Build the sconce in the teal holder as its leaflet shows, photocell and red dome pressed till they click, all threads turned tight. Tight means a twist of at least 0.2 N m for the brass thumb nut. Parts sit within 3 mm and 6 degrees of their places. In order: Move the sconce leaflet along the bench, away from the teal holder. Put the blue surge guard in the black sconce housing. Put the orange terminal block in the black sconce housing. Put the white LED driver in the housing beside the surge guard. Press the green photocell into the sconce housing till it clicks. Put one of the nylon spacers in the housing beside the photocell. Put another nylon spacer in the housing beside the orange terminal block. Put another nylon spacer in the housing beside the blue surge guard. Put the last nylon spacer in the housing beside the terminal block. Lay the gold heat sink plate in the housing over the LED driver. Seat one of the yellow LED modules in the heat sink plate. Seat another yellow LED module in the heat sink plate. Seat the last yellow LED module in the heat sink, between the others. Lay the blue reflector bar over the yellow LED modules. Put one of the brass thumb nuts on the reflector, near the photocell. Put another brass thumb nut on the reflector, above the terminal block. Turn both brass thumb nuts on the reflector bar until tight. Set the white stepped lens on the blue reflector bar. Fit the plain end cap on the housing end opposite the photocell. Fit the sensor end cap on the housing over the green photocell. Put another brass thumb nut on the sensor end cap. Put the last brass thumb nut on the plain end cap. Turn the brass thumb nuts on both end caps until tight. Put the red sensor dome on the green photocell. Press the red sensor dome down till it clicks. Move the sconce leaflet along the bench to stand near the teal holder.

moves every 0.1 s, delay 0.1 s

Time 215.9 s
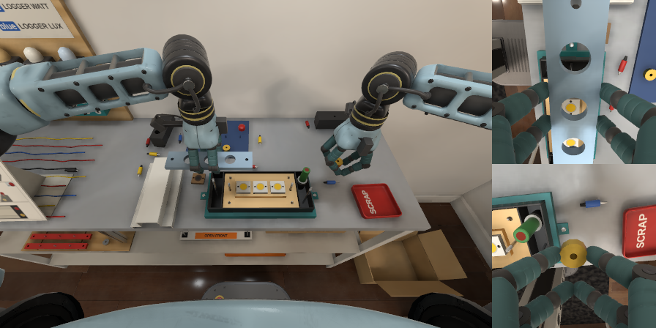C555 R556606315499599489600500491020t519482630i519518631m481506627r481493627e613544270 L480598315500600499500501600040t518529631i519472631m481472631r481528631e406547292 E500555

L566503495501500499500
L558521495
L539538496
L521546498
L507546499
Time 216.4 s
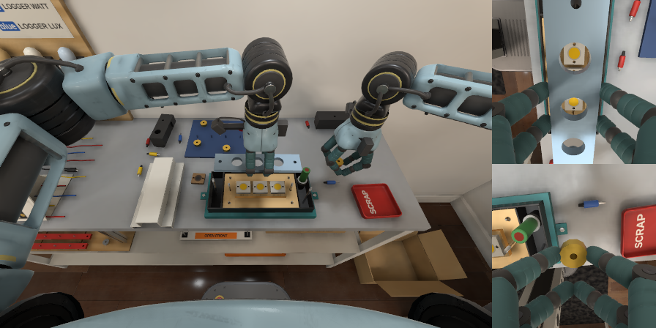C555 R556606315499599489600500491020t519482630i519518631m481506627r481493627e612544270 L506601313500600499500501600040t518529631i519472631m481472631r481528631e431548299 E500555

L500539499
R499499499 L499525499
hold
hold
hold
